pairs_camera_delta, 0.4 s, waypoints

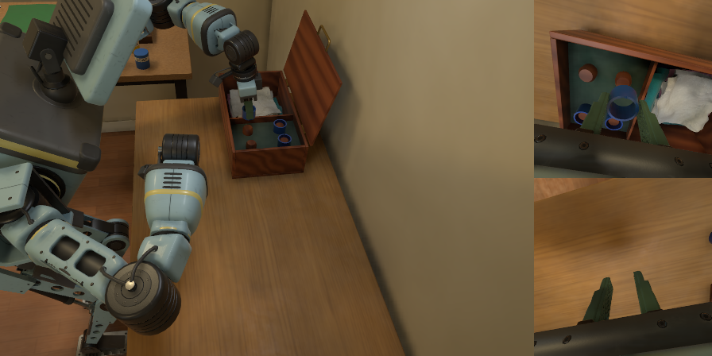R -190 83 1008, -7 67 74, -17 -74 65, 32. L -54 -202 1237, 6 65 76, -16 -74 65, 40. Base. Camera 959, 7 -66 -74

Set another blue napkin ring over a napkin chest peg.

R: position x=+0 y=+0 z=+0 | L: position x=-1 y=+22 z=+23 grip=-4 | base forward=+0 left=+0 turn_left=+0.0
